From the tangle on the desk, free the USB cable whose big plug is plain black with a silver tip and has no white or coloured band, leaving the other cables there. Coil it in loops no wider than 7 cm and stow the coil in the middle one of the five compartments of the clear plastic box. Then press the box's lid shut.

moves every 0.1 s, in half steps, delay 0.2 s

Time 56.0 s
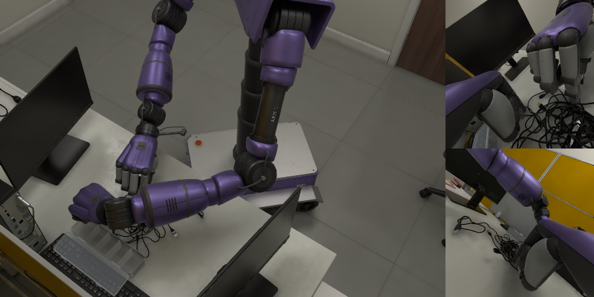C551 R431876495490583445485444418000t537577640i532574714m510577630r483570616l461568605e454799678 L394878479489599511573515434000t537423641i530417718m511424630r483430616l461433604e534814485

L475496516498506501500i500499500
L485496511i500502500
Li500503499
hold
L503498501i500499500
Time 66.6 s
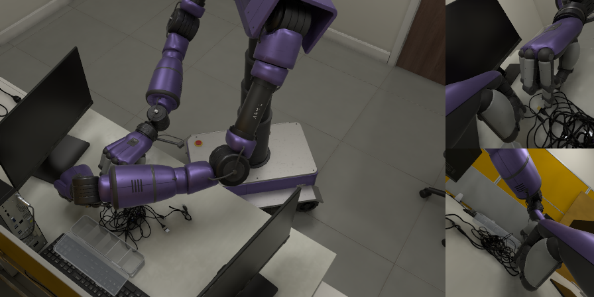C551 R407876501464575444460434436000t537577641i530583718m510577630r483570616l461568605e467811680 L383876494497600504555505417000t536423641i531419717m511424630r483430616l461433604e515809488

R502508503e491488489 L503508501
Ri500502501e496490489
R502498503
hold
Li499495502
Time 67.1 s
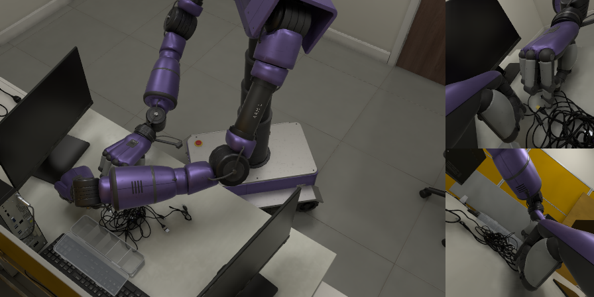C551 R407878502466574442463433436000t537577640i530584718m510577630r483570616l461568605e465810680 L383878494497600505555505417000t536424641i531420717m511424630r483430616l461433604e515810488

hold
Li499494502
Ri500499500 L496502505i499494502
R501498502 L488500511i499494502
R501500502 L482500517i499494502
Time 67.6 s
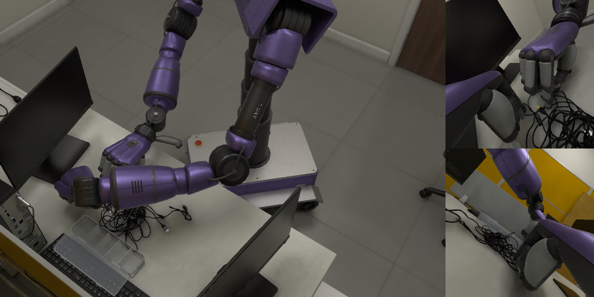C551 R407879502466574442463433436000t537577640i530585718m510577630r483570616l461568605e465810680 L382878495497600505555506417000t536423641i530418717m511424630r483430616l461433604e515810488

Ri499499500 L478500519i499494502
L478500519
L480500518
Ri500498499 L480500518
Ri500496499 L480500518
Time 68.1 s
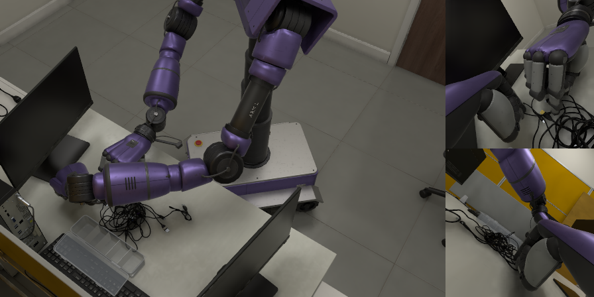C551 R407879502466574442463433436000t537577640i530585718m510577630r483570616l461568605e465810680 L377878499498600505555505417000t537423641i530416718m511424630r483430616l461433604e509809491

L481500520
L481500520
Ri500498499 L478500519
Ri500497499 L478500517
L478500519
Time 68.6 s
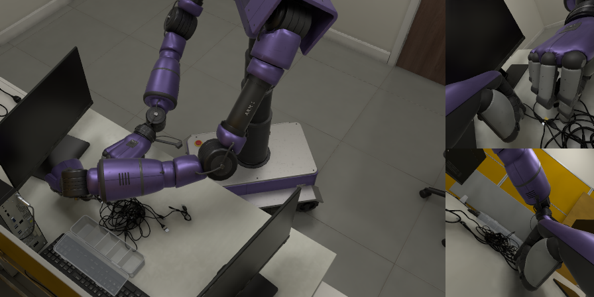C551 R407879502466574442463433436000t537577640i530585718m510577630r483570616l461568605e465810680 L372878503498600505555505417000t537423641i530416718m511424630r483430616l461433604e505808493

L480500518
L487500514
hold
hold
hold
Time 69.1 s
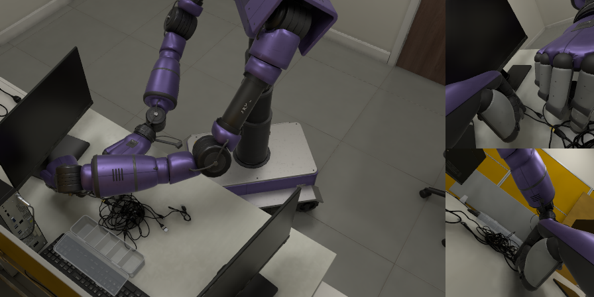C551 R407879502466574442463433436000t537577640i530584718m510577630r483570616l461568605e465810680 L368878506498600504555505417000t537423641i530416718m511424630r483430616l461433604e501807495

hold
Ri500497499
hold
R502494503 L502496499
R503478505e480484497 L507482496
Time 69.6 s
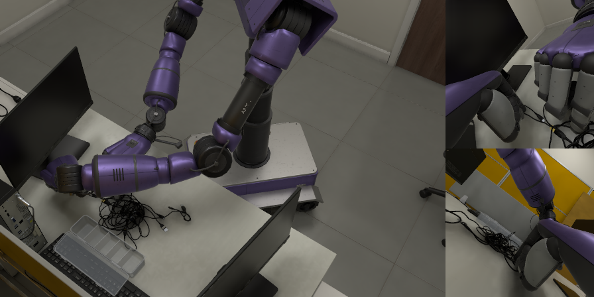C551 R407879502466574442463433436000t537577640i530584718m510577630r483570616l461568605e465810680 L368878506497600504555505417000t537423641i530415718m511424630r483430616l461433604e501807495

R507462508e468480509 L512466493i499498501
R512450514502498499500 L516456488500498500500
R519454526504494500500i500501500 L523456485500496500500i500501500e492492498
R529462543506492499500i500502501 L533458477500494500500i500498501
R538468559509490495500 L542458472502492499500i501503499
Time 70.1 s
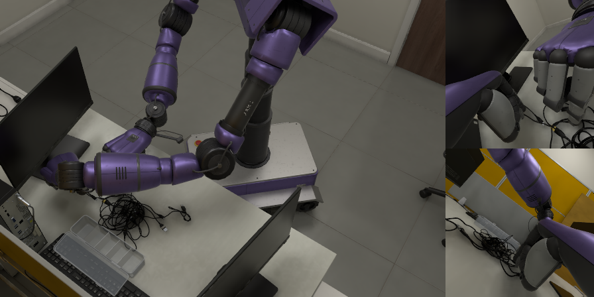C551 R409871505467575443463434435000t537577640i530581717m510577630r483570616l461568605e456807687 L371870504496600504557505418000t537423641i529413719m511424630r483430616l461433604e505808493

R544472567510486494500 L543454471502490499500
R544474567510486494500e438466565 L537460472502490499500i500503499
R542480563510486494500e454476560 L529472479503494496500
R540484555510488494500e458474548 L520482487503496496500
R530488541509490495500e462468530
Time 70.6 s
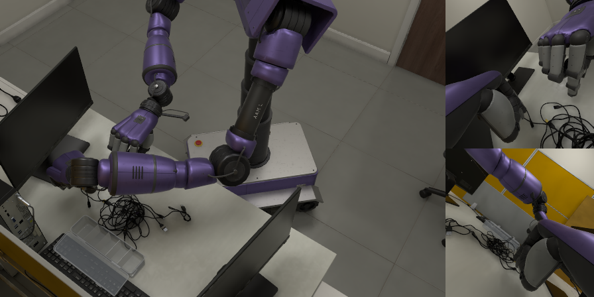C551 R420864522474580446467440427000t537577640i530584718m510577630r483570616l461568605e443803707 L380859497495600504563506423000t536423641i530418717m511424630r483430616l461433604e517809487

R521492525e468470516
R510494510504496495500e478476501
Re485482494
R502498499502498499500
hold
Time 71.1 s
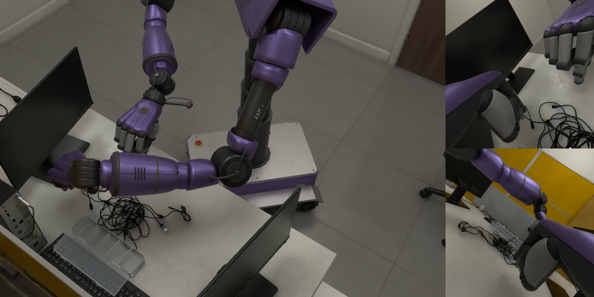C551 R424862529478583448468444423000t537577640i530584718m510577630r483570616l461568605e438800712 L381858496496600504564506423000t536423641i530418717m511424630r483430616l461433604e517809486

hold
hold
hold
R503500501
L503500501
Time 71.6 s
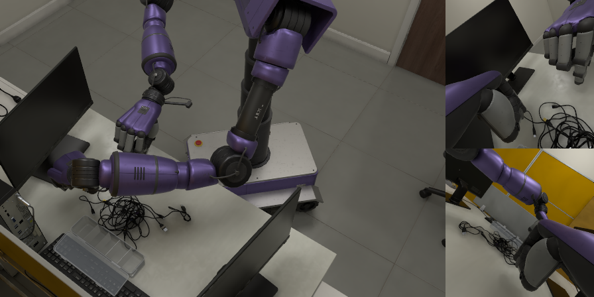C551 R424862529479583448469444423000t537577640i530584718m510577630r483570616l461568605e437799712 L381858496497600504564505423000t536423641i530418717m511424630r483430616l461433604e517809486

hold
hold
hold
hold
hold
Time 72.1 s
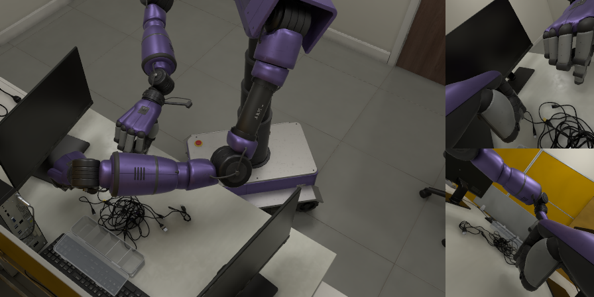C551 R424863529479583448469444423000t537577640i530584718m510577630r483570616l461568605e437799712 L381859496497600504564505423000t536423641i530418717m511424630r483430616l461433604e517809486

hold
Lt500500501i499496501
Lt500499516i497478505
Lt496519557i495450508
Lt490564575i493417502l501499500
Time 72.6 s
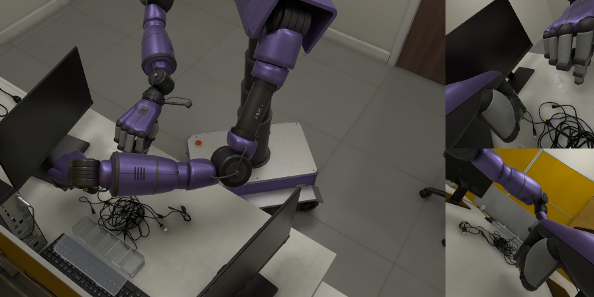C551 R424863529479583448469444423000t537577640i530584718m510577630r483570616l461568605e437799712 L381859496497600504564505423000t536422651i529409720m511424630r483430616l461433604e517809486

Lt491593553i496420495l502499500
Li501448492
Lt499533499
Lt500510498i502488497
hold
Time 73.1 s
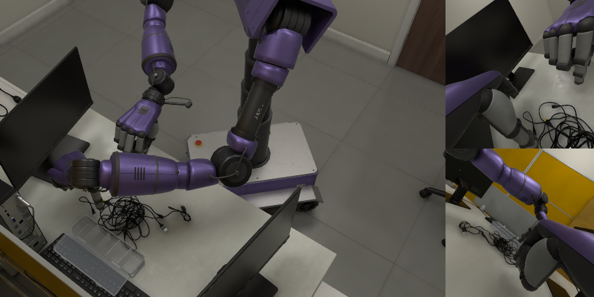C551 R424863529479583448469444423000t537577640i530584718m510577630r483570616l461568605e437799712 L381859496497600504564505423113t527515717i526326720m511424630r483430616l462432604e517809486

Lt500503499
hold
L508498498500498500500t500489501i500507501
L523500492499494498500t500482501i500513501
L541500486496488497500t500484501i500512500
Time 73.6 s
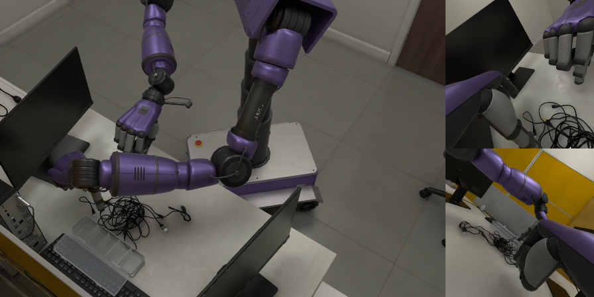C551 R424863529479583448469444423000t537577640i530584718m510577630r483570616l461568605e437799712 L382859496497600504565505424110t527512717i527327720m511424630r483430616l463432604e517809486

L548500483496484497500t500487500
L550504483499484498500t500486500i500508499
L549504482500486496500t500485500i500513500
L548506483500488496500t500487500i500513500
L542504486498488497500t499489500i499513500
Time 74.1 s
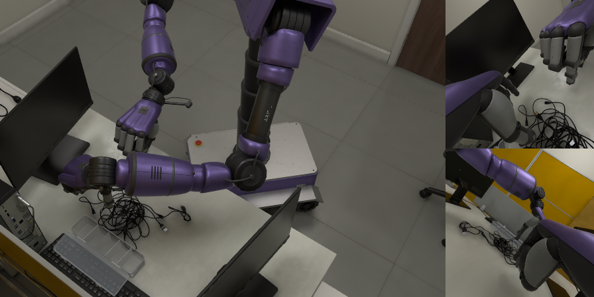C551 R424863529479583448469444423000t537577640i530584718m510577630r483570616l461568605e437799712 L393859492498600501574502433080t527489717i527342719m511424630r483430616l463432604e532812484

L534504490498492497500t500490500i500513500
L518500495500496496500t500490500i500513500
Lt500491500i500512500
Lt500491500i500512500
Lt500491500i500512500
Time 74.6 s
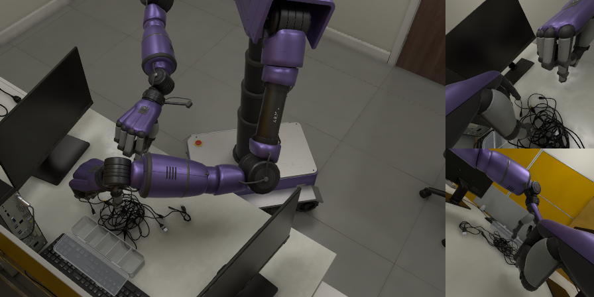C551 R424863529479583448469444423000t537577640i530584718m510577630r483570616l461568605e437799712 L400860489500600500579501438051t526472717i526365719m511424630r483430616l463432604e540814483

Lt500491500i500512500
Lt500491500i500511500
Lt500491500i500512500
Lt500490500i500512500
Lt500488500i500511500
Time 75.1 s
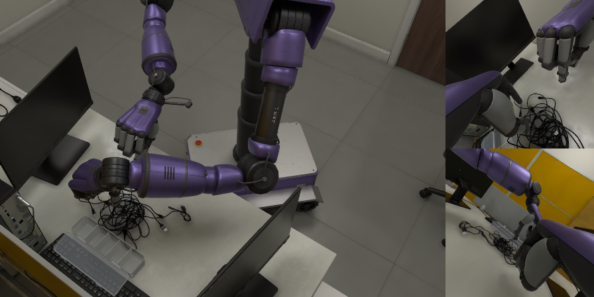C551 R424863529479583448469444423000t537577640i530584718m510577630r483570616l461568605e437799712 L400860489500600500579500438028t526458718i527383720m511424630r483430616l463432604e539813482

Lt500488500i500505500
Lt500499500i499502500
Lt501493498i502510497m499500497r500500497l501500498
Lt500498500i501502500m499500500r499500500l501500500
L511496496498498501500t500496499i501504499m499500500r500500499l501500499
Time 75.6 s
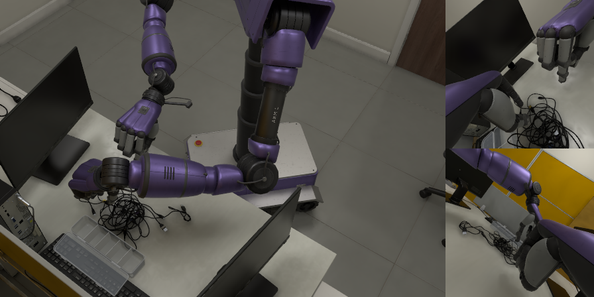C551 R425863529479583448469444423000t537577640i530584718m510577630r483570616l461568605e437799712 L400860489500600500579500438013t526447717i527392719m511424629r483430615l463432604e539813482

L533494489498492501500t500492498i501507498m500500496r500499496l500499496
L553492480500488500500t500501500i500499500m499500501r500500501l500500501
L566492475502486499500t500498500i500502500m499500499r500500499l500500499e540508503
L568492471502486499500t500495499i501504499m499500495r500499496l501499496
L569494473501486497500t500502501i500496501m499500502r500500502l501500501
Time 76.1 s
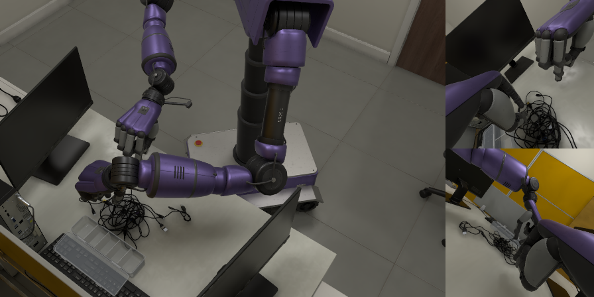C551 R425862529479583448469444423000t537577640i530584718m510577630r483570616l461568605e437799712 L409858485499600500583500445006t527442716i529396718m509424628r483430614l462431603e550814482

L569494473501484497500
L569492473500484496500i500492502m499500504r500500504l500500503
L569492475500486496500m499500501r500500501l500500502
L569492475500486496500i501498501e531500503
L563496478502488495500i500498500
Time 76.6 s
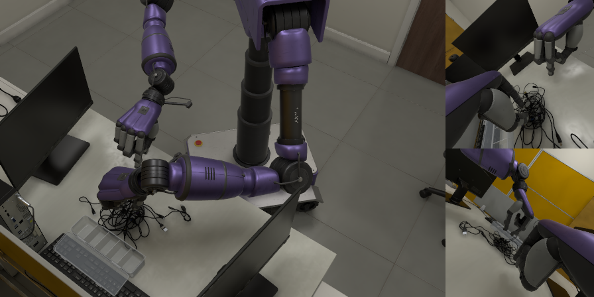C551 R424863529479583449469444423000t537577640i530584718m510577630r483570616l461568605e437799712 L428856477498600500591502459009t526444717i530393719m508424630r483430615l462431604e571815483

L549496482502490495500m499500500
L532498487501494493500i500499500
L514500497m499500500
Lm499500500
Li501499500m498500500
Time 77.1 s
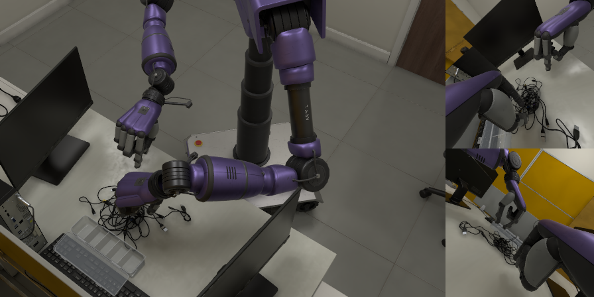C551 R424863529479583448469444423000t537577640i530584718m510577630r483570616l461568605e437799712 L437855473499600500594501466010t527444717i531392719m507424630r483430616l463432605e581816485

hold
R494498497
R476494486499502503500 L503498501i501499500m498501499
R458490473500504504500
R445486462500506504500e493476451
